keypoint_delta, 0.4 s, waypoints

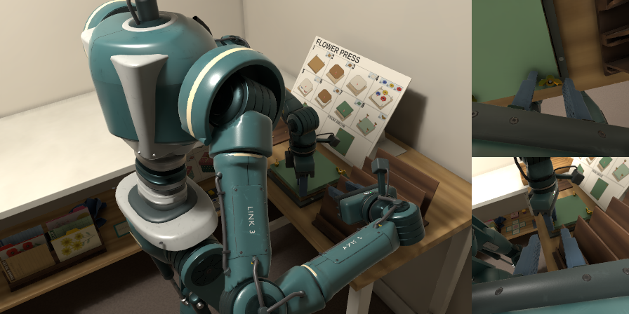R 181 610 675, -29 38 88, 95 -1 32, 32. L 118 744 848, -1 100 -1, 0 -1 -100, 38. Base. Camera 793, -5 60 80, 100 9 0

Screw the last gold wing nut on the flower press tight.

R501501500498498500498498501 L500500501519500546485499453 B500500500
